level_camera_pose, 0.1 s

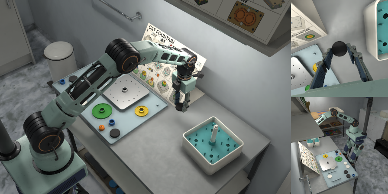R 160 1083 996, -1 100 0, 57 0 -82, 47. Base. Camera 1205, -1 72 69, 100 1 0
R540771499499600500557500418047 B500500500

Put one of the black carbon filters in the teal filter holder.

R551770492500600500557500418038
